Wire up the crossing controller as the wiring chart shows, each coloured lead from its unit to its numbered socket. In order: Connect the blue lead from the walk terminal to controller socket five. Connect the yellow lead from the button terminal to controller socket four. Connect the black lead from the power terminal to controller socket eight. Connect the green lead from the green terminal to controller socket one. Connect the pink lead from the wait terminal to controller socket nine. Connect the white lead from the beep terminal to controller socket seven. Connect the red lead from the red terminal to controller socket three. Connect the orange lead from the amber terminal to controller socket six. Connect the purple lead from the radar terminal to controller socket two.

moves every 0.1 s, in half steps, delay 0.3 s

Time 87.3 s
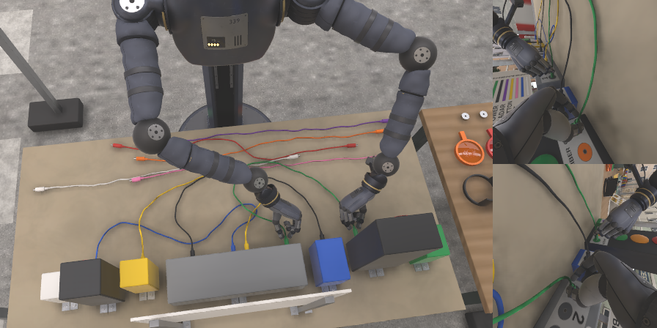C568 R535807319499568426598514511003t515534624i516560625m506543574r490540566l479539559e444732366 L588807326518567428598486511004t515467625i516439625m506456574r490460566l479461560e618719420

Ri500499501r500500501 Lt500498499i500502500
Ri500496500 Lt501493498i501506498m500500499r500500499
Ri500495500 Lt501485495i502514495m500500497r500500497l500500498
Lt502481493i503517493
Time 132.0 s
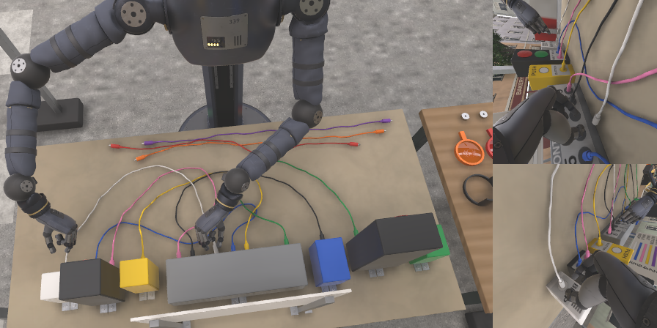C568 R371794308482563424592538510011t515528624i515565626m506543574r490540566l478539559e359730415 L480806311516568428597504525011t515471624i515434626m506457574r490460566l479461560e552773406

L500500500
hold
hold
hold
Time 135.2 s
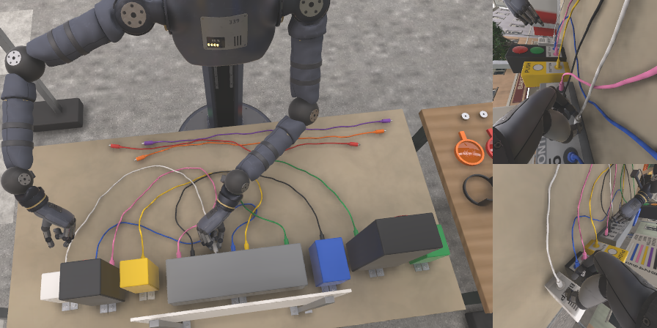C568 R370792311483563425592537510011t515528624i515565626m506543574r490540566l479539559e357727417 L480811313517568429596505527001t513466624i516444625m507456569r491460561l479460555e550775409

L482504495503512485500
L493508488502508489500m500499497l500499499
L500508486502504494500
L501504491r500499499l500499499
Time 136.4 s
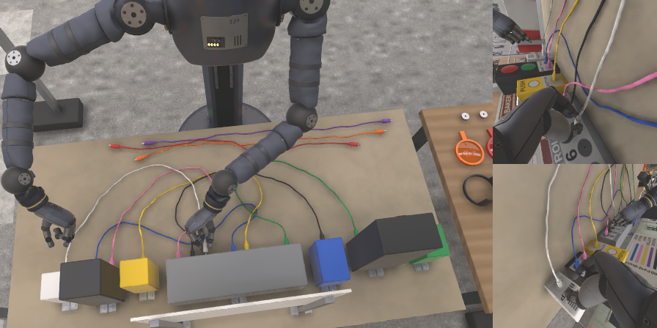C568 R371792311483563425592538510011t515528624i515565626m506543574r490540566l479539559e357727417 L473807312519566427598486513003t513467624i516443626m507455563r490457556l478458551e547768400

L501500491
L503500492
Lt501486496i502512496
L502500494t501484495i502515495
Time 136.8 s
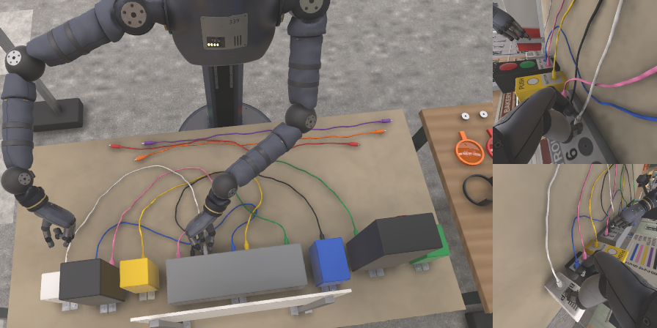C568 R371792311483563425592538510011t515528624i515565626m506543574r490540566l479539559e357727417 L473807309520566427598486514003t513467624i516443626m507455563r490457556l478458551e546766398

Lt501482494i503517494
Lt501480493i503520492
Lt501477491i504523490
L506502492t501475490i504524489
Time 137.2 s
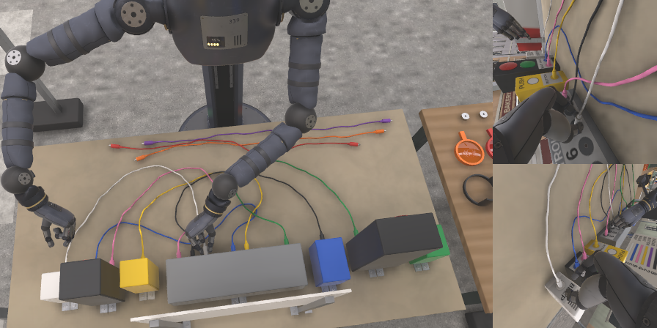C568 R370791311483563424592538510011t515528624i515565626m506543574r490540566l479539559e357727417 L473807308520566428598486514002t514466624i516443626m507455563r490457556l478458551e546766398

L506502487
L507500486t501476491
L506500484
hold
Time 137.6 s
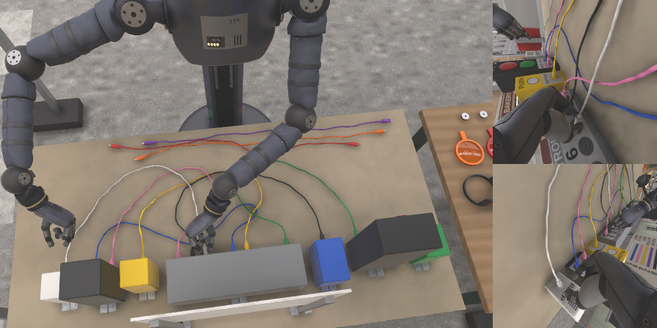C568 R370791312483563424592538510011t515528624i515565626m506543574r490540566l479539559e357727417 L473807308520566428598486514001t514466624i517443626m507455563r490457556l478458551e545766398

hold
L503500492
L499500497t501482493i502519492
Lt500494498i500507498
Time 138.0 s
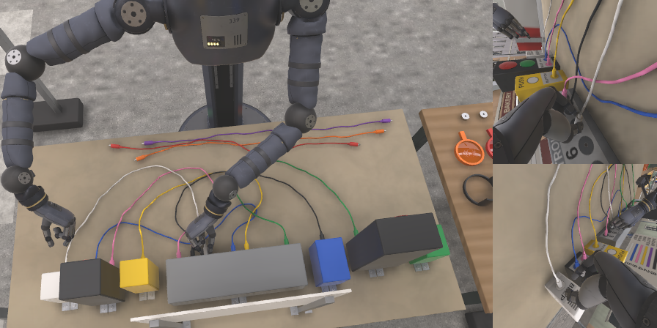C568 R370791312483563424592538510011t515528624i515565626m506543574r490540566l479539559e357727418 L473807308519566428598486514001t515466624i517443626m507455563r490457556l478458551e545765397

Lt500501500i500499500
Lt500502500i500498500
Lt500503500i500497500
Lt500504500i500496500
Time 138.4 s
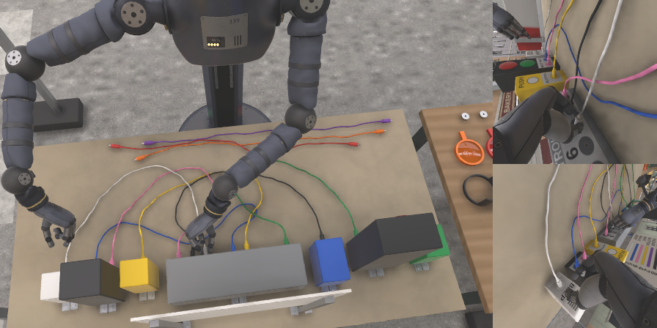C568 R371792311483563424592538510011t515528624i515565626m506543574r490540566l479539559e357727417 L473807308520566428598486514003t514467624i517443626m507455563r490457556l478458551e545766398

Lt501505500i499493499m500501505r500502504l501502502
Lt500502500i498495499m500501506l501502506
Lm500500507r500502507l500501504
L499500502t500499500m500500502r500500504l500501503
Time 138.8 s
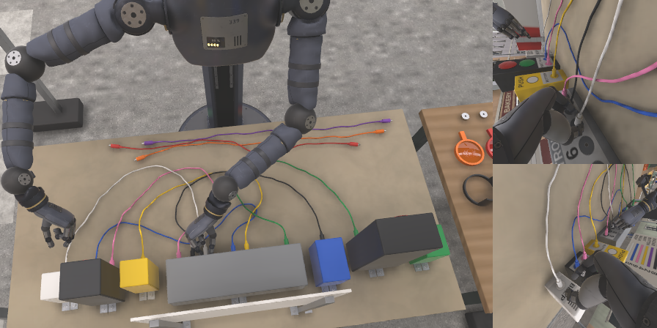C568 R371792311483563425592538510011t515528624i515565626m506543574r490540566l479539559e357727417 L473807307520566427598486514008t514471624i517439626m507455563r490457556l478458551e545765397

Li498496501m500500502r500500504l500500502
Lm500500502r500500502
Li498495501r500500502l500500502
Lm499500502r500500502
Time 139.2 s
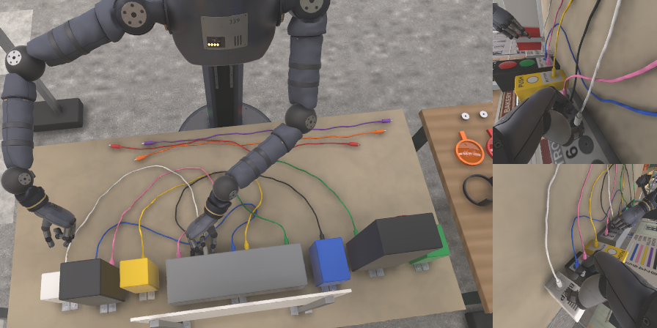C568 R371791311483563424592538510011t515528624i515565626m506543574r490540566l479539559e357727417 L474807307520566427598486514010t515472624i516437625m507456569r490459562l478460556e545766398

Lm499500502l500500502
L497500501m500500502r500501501
L497500512i499496500m500500502r500501501l501500501
L494500523502502501500m500500502
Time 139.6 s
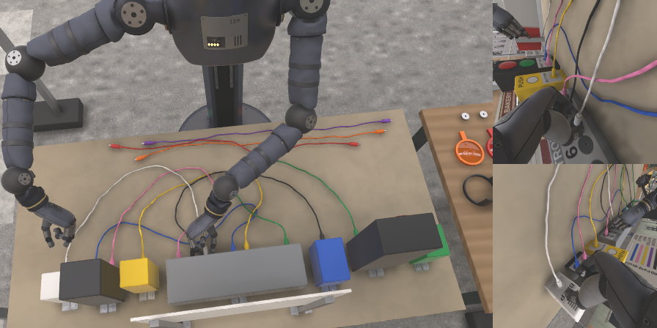C568 R371792311483563425592538510011t515528624i515565626m506543574r490540566l479539559e357727417 L474807307520566427598486514010t515472624i515436625m507456571r490459565l478461558e546766398

L495502526504504501500
L498502521i500501500
L499502512i500502500
hold
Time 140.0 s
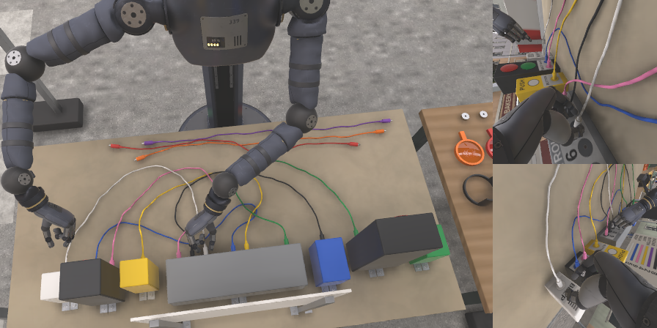C568 R370792311483563425592538510011t515528624i515565626m506543574r490540566l479539559e357727417 L473807311518567428598486512012t515472624i515433625m506456574r490460566l479461559e546767399

hold
Lt500497500i500504500
Lt500496500i500505500
hold
Li501504499
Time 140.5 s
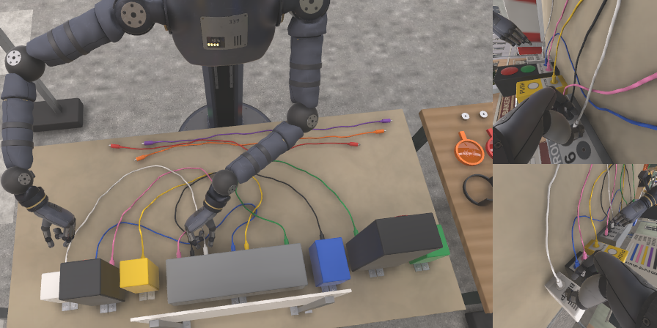C568 R370792311483563425592538510011t515528624i515565626m506543574r490540566l479539559e357727417 L472807313518567428598486511011t515472624i515435625m506456574r490460566l479461559e547768400

Lt501494499i501508498m500500498r500500498l500500498
Lt500497500i500505500m500500499r499500500l500501500
Lt500497501i500502501m500500501l500500501
Lt500503501i500502501m500500501r500500501l500500501
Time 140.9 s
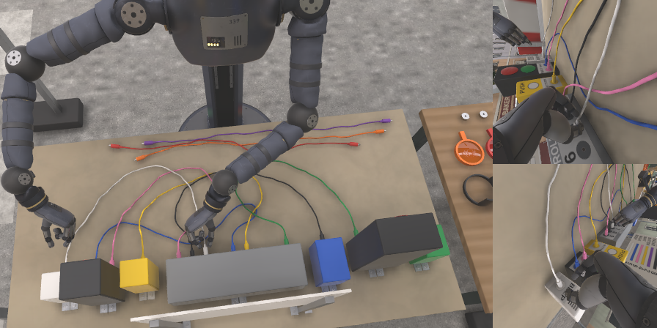C568 R371792311483563425592538510011t515528624i515565626m506543574r490540566l479539559e357727417 L472807313518567428598486512005t515468624i515439625m506456574r490460566l479461559e547768400

Li501505500
hold
Lt500492498i501505498
Lt501485496i502509496m500500497r500500497l500500498
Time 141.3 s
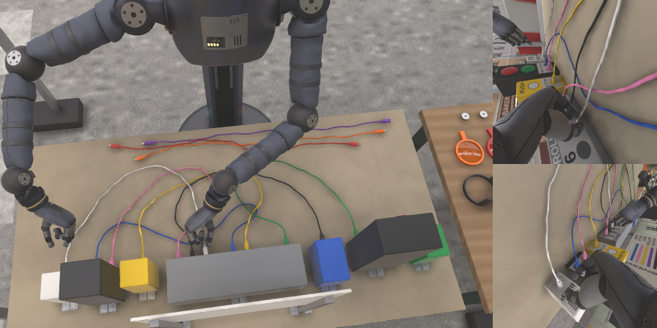C568 R371792311483563425592538510011t515528624i515565626m506543574r490540566l479539559e357727417 L472807313518567428598486512001t515466625i516444626m506456574r490460566l479461560e547767400

Lt501483495i502510495l501500497
Li502512495m500500497r500500497
Lm500500497r500500497l501499497
L501496498t501486496m500500497r500500497
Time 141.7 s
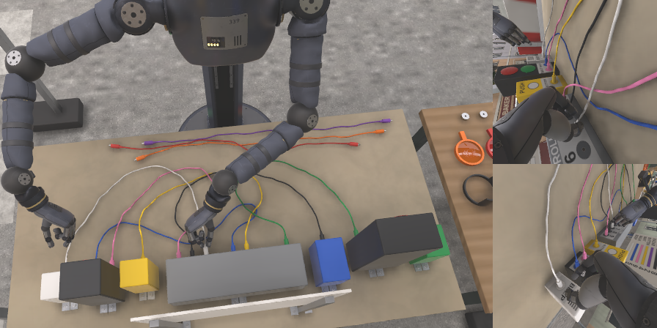C568 R371792311483563425592538510011t515528624i515565626m506543574r490540566l479539559e357727417 L472807313518567428598486512000t515464624i517447625m506456573r490460565l478461559e547767400

L504494498m500500497r500500497l500500498
L506494494t501486495m500500497r500500497l500500498
L507496490t501485495i502515494m500500497l500500498
L506498484m500500497r500499497l500499498
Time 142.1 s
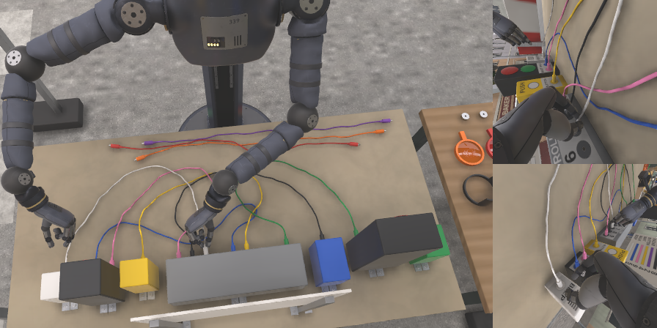C568 R371792311483563425592538510011t515528624i515565626m506543574r490540566l479539559e357727417 L473807313518567428598486512000t516463624i517446625m506456569r490460561l479460555e547767400

L509498479m500500497l500499498
L509498475
L513498470
L514498468m500499499r499499499l500499499
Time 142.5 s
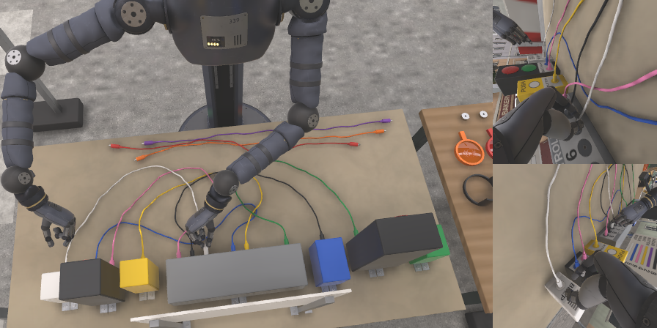C568 R370791312483563424592538510011t515528624i515565626m506543574r490540566l479539559e357727418 L473807312518568429598486511000t517463624i518446626m506456565r490460558l479460553e548767399

L513500470
L507502486498500499500
L502502497r500498499
L501504498
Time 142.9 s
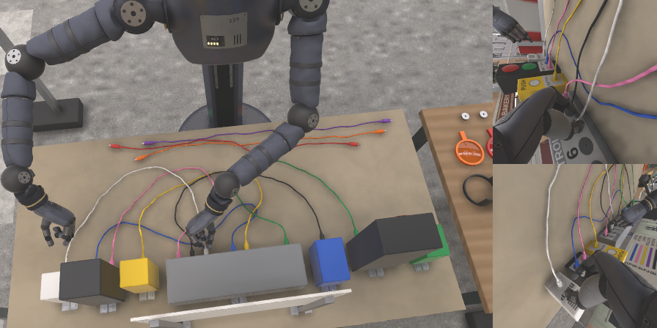C568 R370791312483563424592537510011t515528624i515565626m506543574r490540566l479539559e357727418 L473806310517568429598486511000t519463624i519446626m506456563r490459557l478459551e547766398

R501500498
hold
hold
R501500498 L499500497
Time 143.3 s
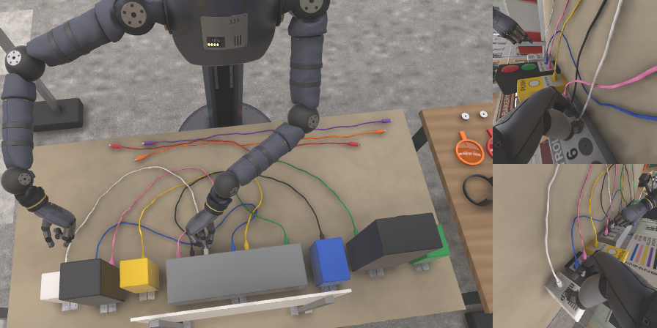C568 R371792311483563424592538510011t515528624i515565626m506543574r490540566l479539559e357727417 L473806311518568429598486511000t517463624i518446626m506455563r490457556l478458551e548766398

R503498499 L498500499t499490496i500509496m500500502r500501502l500501501
R503496502 L499498502t498500499i498498499m500501507r500502506l501501503
R501494506 L499494504t498507500i498490500m500500508r500501506l501502507
R501484513498502499500 L504480512499498502500t499508500i498489500m500501508r500502508l501501505
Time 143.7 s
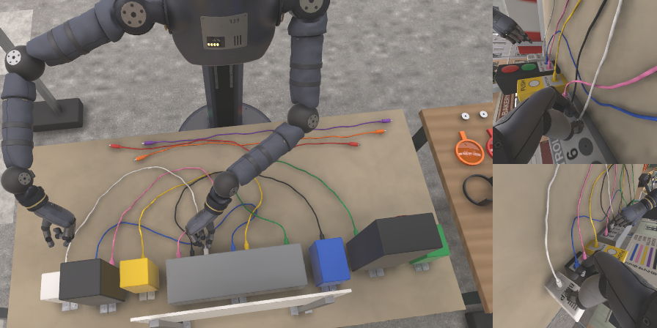C568 R371791311483563425592537510011t515528624i515565626m506543574r490540566l479539559e357727417 L473806311518568429598486511000t517463624i518446626m506455563r490457556l478458551e547766398

R502474523495504497500 L510470524499496502500t499508500i498490500m500500505r500501505l500501502
R504474529492512494500 L523470534496486502500t500504500i499496500l500500502
R506478531488522492500 L534472539493476503500t500501500r500500502
R508484534484526492500 L550476548491470503500r500500501
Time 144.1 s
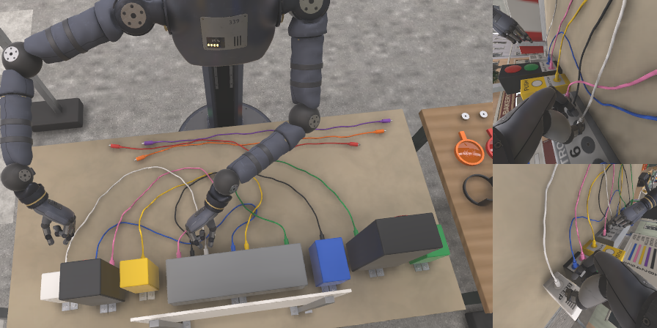C568 R371789313482563424592537509011t515528624i515565626m506543574r490540566l479539559e356725419 L474804313518567428598487512008t515470624i516437625m506456572r490459564l479460557e549767399

R512488539482528491500 L564476555489468505500t500499500l500500501
R513490545481528489500 L573480561489470505500
R515490546479528491500 L577484561488470504500
R515494549478528493500 L578488560489472502500l501501501
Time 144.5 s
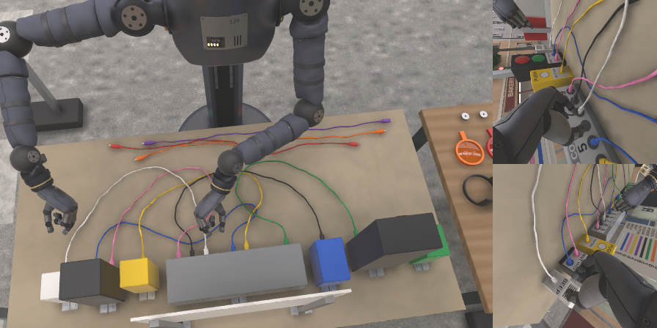C568 R372785319474557422594533493011t515528624i515565626m506543574r490540566l479539559e352715428 L481798321527565429596490527011t515472624i515435625m506456574r490460566l478460558e553773407

R517498550477528492500 L578490560489474502500
R518500553477528492500e501474506 L579492558492474502500
R517500557478528493500 L582496557493476500500e540510573
R519504561480528494500 L583498556493478500500
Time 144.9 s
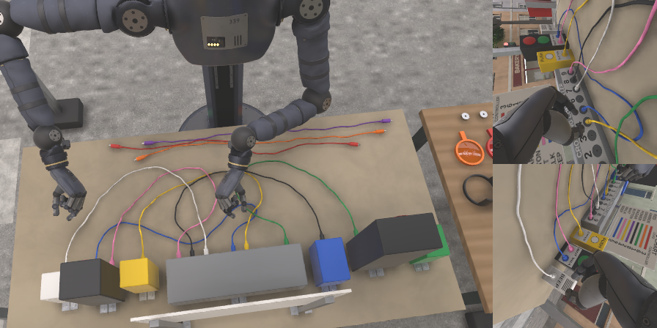C568 R374783330461548421592523468011t515528624i515565626m506543574r490540566l479539559e351704434 L498794334540560431588497548011t515471624i515435625m506456574r490460566l478461559e562781423

R521504562478530493500 L583498556494478501500
R522510568480530494500 L584500554494476501500
R522512568484532494500 L584500551494476501500
R522516568488534492500 L585502550496478502500
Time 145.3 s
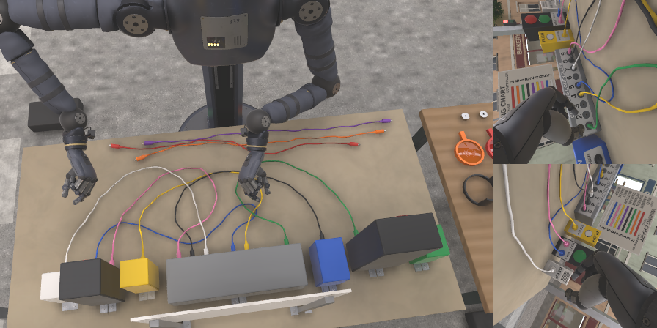C568 R378783345445537425582509444011t515528624i515565626m506543574r490540566l479539559e351700435 L519792349552557436576502565011t515471624i515435625m506456574r490460566l479461560e572783440

R521518565492534490500 L586502548499478502500
R521518558496534488500 L588504545499476502500e545472554
R521520548501534488500 L590506541499476502500
R517522536503534488500 L591506540501476503500
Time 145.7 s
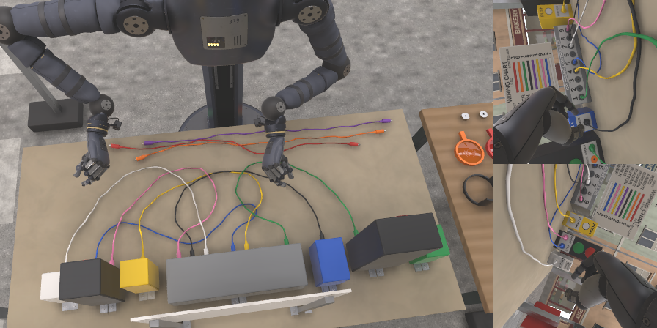C568 R382785358432533435569498428011t515528624i515565626m506543574r490540566l479539559e351709434 L536792359560556443565506575011t515471624i515435625m506456574r490460566l479461560e581780456

R515522524506532484500 L591506537502476504500
R514522514505530482500 L591510537502476504500
R513522506505530482500 L591512537501474506500
R513522502507530483500 L589514540503472507500e535456538
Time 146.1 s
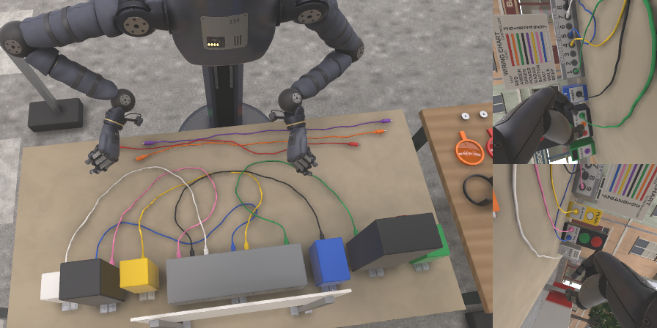C568 R386790370421540454548493412011t515528624i515565626m506543574r490540566l479539559e352722434 L556793369568557454551507586011t515471624i515435625m506456574r490460566l479461560e592773468

R514524504508530481500 L585514545503472507500e532454536
R517524526506530480500 L580518553503470507500e523456542
R516524552505530482500 L571520562503470507500e512462547
R514524572503528485500 L558522568501470506500e501470549
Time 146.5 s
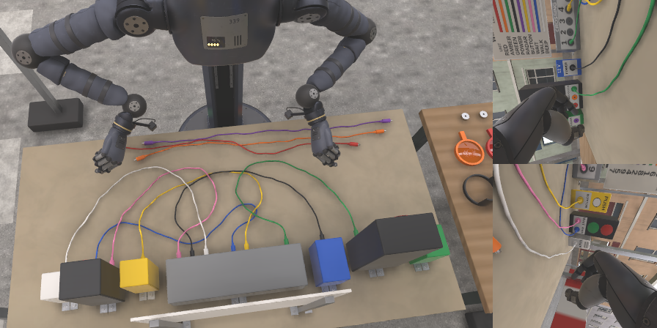C568 R389795373419553474525492404011t515528624i515565626m506543574r490540566l479539559e355732432 L576796378573561469533508594011t515471624i515435625m506456574r490460566l479461560e600763477

R513524581498528489500 L545524566501470506500
R509520573496524492500 L530524549499472504500
R505520557497520493500 L516522530499476502500
R503518536499514497500 L507518514499484502500
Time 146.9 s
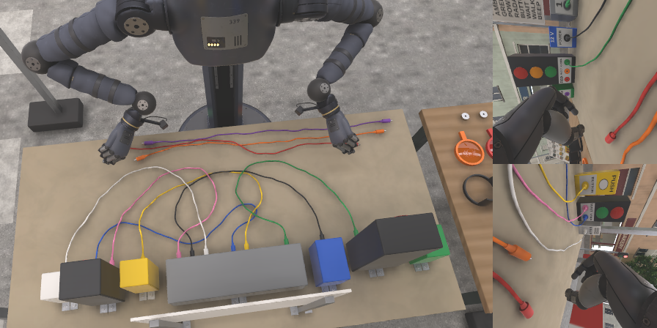C568 R393802386424565496499493400011t515528624i515565626m506543574r490540566l479539559e358740433 L593801394574566489508508599011t515471624i515435625m506456574r490460566l479461560e604754488

R499514519500508500500 L504516505499492502500
R500508507500504500500 L503508502500496500500
L500502500
hold
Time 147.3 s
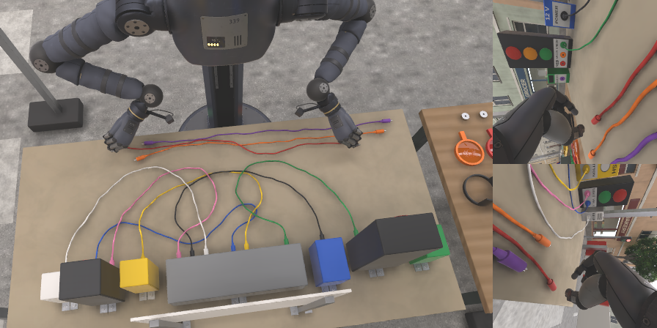C568 R394806397427568504486491401011t515528624i515565626m506543574r490540566l479539559e360746438 L597805400573568499494509599011t515471624i515435625m506456574r490460566l479461560e599755493

hold
R502504501500498500500 L501502503500504500500
R502508504500496500500 L501504503500510500500
R504512505500494500500 L502506504500512500500
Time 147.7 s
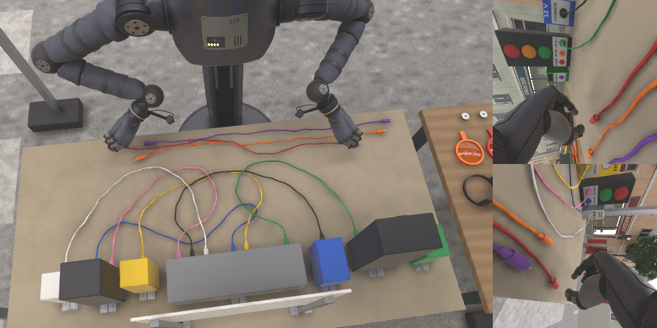C568 R394807398427568506484491402011t515528624i515565626m506543574r490540566l479539559e361747438 L597807400573568500492509599011t515471624i515435625m506456574r490460566l479461560e598756493

R504518505500492500500 L502510504500514500500
R504522505500492500500 L501512506500518500500
R502522504 L501514506500518500500
R501520503500498500500 L502516504500518500500e520472499
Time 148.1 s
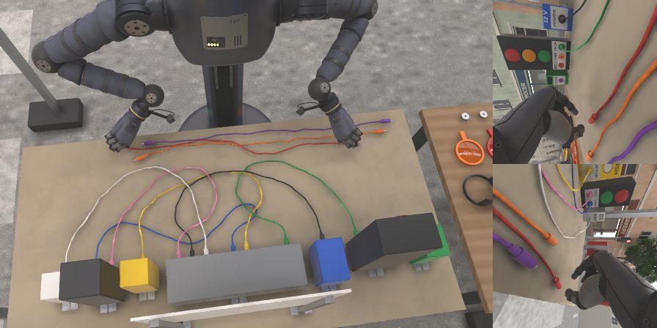C568 R395808399427568504487491401011t515528624i515565626m506543574r490540566l479539559e361747439 L597807400573568496497509600011t515471624i515435625m506456574r490460566l479461560e601753494

R500518500 L501518503500516500500e517478497
R500516500 L501524503500510500500e504492501
R500514500t500504500i500496500 L501526503t500497500i500503500e494506501
R500512500t500505500i500495500 L499522502t500496500i500504500
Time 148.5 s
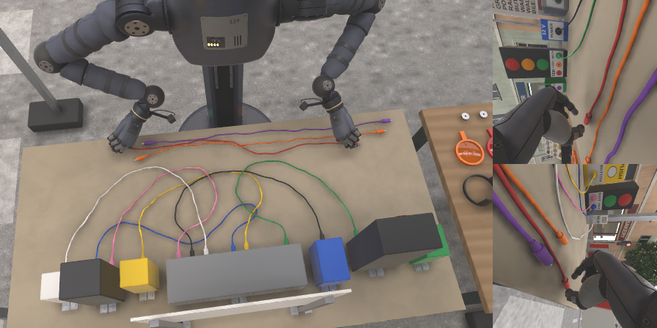C568 R395813399426568501491491401011t515528624i515565626m506543574r490540566l479539559e361748440 L598810401572568486511509599011t515471624i515435625m506456574r490460566l479461560e605747495

R500508500t500505500i500494500 L500516500t500496500i500504500
Rt502505500i501494500 Lt500496500i500504500
Rt503505500i501494500 L500506500t502496500i501504500
Rt503501500i500498500 Li500505500
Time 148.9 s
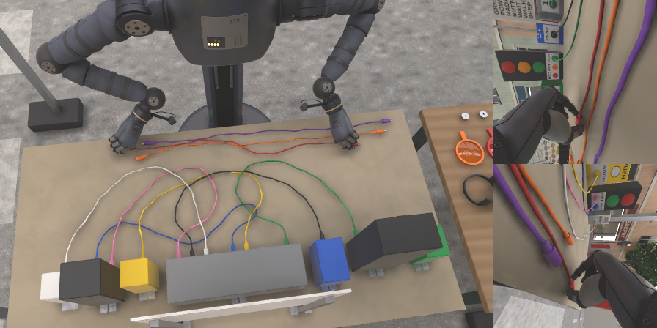C568 R395816399426568501491491401006t512531624i515561626m506543574r490540566l479539559e362750440 L598816401571568483515509598007t514469624i515438625m506456574r490460566l479461560e604747495

Rt504510497i502490496m500500499r500500499l500500499 Lt503500500i500501500
Rt505519493i503482492m500500497r500500497l500500497 L500502500t504491497i502508497m500500499r500500499l500499499
Rt506525490i505476489 Lt505482494i503517493m500500497r500500497l500500498
R500500500m500500497r500500497 Lt505476491i504523490l501500497
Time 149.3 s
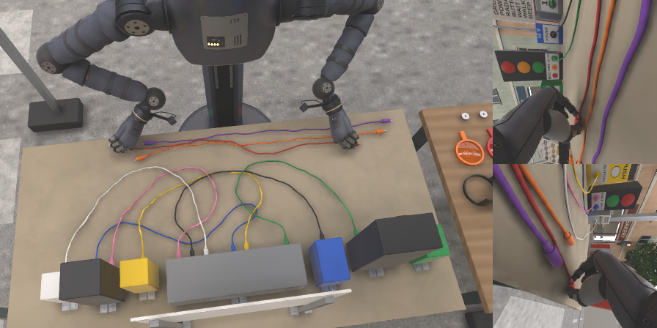C568 R395816399426568501491491401003t512533625i516558626m506543574r490540566l479539559e363750440 L598816401572568483515509598004t512467624i516440626m506456574r490460566l479461560e604748495

Rt505523491m500500497r500500497l501501498 Lm500500497r500500497l501500497
Rm500500497l501501498 Lm500500497r500500497
Rt504516495i503483494m500500497r500500497l501501498 Lm500500497r500500497l500500498
Rt503510497i502489496m500500497r500500497l500500498 Lm500500497r500500497l500500498
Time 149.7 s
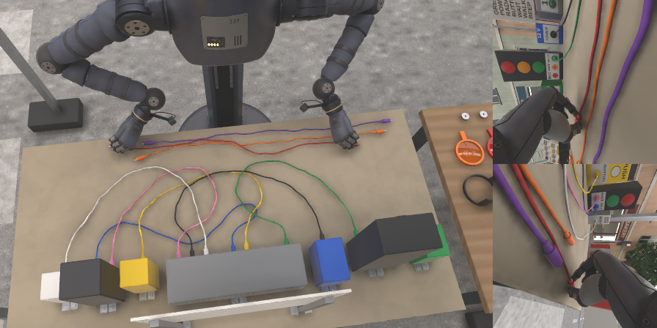C568 R395816399426568501491491401000t513535624i516557625m507544571r490540563l479539557e362750440 L598816401572567483515509598000t513465624i517442625m506456571r490460564l479461557e604748495

Rt503511497i502488496m500500497l500500498 L498506503
R503488495m500500497r500501497l500500498 L499494502t507479491m500500497r500500497l500499498
R509470489m500500497l500501498 L498478499
R518462476502490501500i502489496 L503458488t508481493i500520491m500500497r500499498l500499498
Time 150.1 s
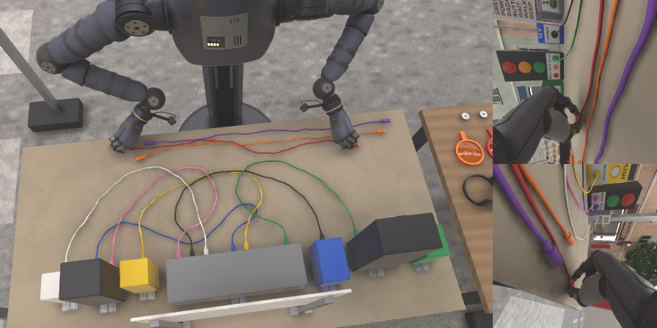C568 R395816399426568501491491401001t512534624i516558626m507544567r490540559l479540554e362750440 L598816401572567482515509598000t511464623i519442625m506456568r490460560l479461554e604748495

R530464462502478501500m500501498r500501499 L504448479498500499500t508488497i498513495m500500497r500499498l500499498
R544468445502472504500l500501499 L506450466491502492500t508492498i497509496m500499498
R555470433502470504500 L508456455486506486500i498509497r499499499l500499499e507508483
R564472430502468504500r499501499 L511468455484512484500t505489497i501508497m500499499e511500483
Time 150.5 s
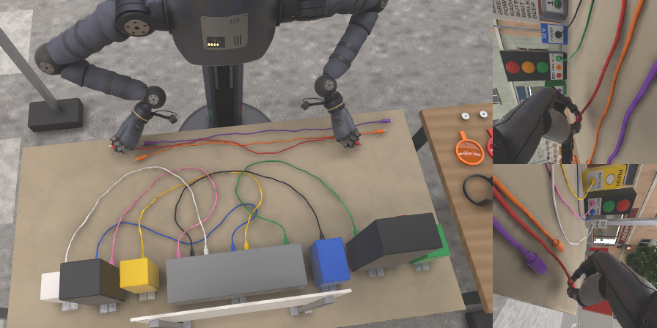C568 R398810396426567497496492400002t513534624i516557625m507544564r490541557l478541552e362749439 L598809399571568483515509598000t511463623i520443625m506456565r490460558l479460552e606745494

R573474434502468504500 L511480462487520484500t501489497r499498499
R581476444502466504500t503515495i502486495r499502499 L509488465488526485500
R587480453501466506500t503518494i503484494 L509490465490528486500
R592482463499464504500t503520493i503481493r500501500 L510490461489528488500t499490497i501509497
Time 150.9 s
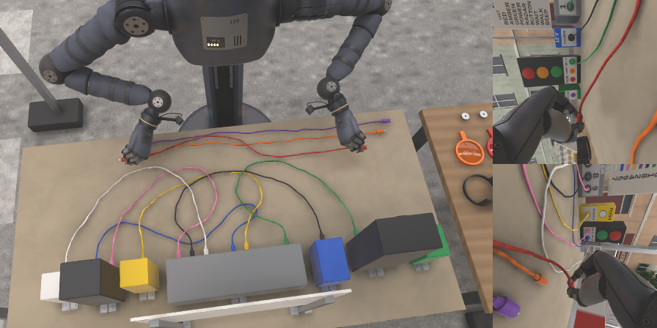C568 R409804382426566484517494402002t513534624i516557625m507545563r490542556l478542551e365752433 L600801391576560473521516596002t517466624i516442625m506455563r490459557l478459551e609745491

R595484470501464503500t503517494i503484494e540530462 L511492455491528489500
R596488475502464504500t503520493i502481492e542526459 L512496450495530489500
R598492476502462504500t503514496i502487495e546526461 L514498447500532493500
R597494474502464504500t503512497i502489496e546524461 L515498445503532495500
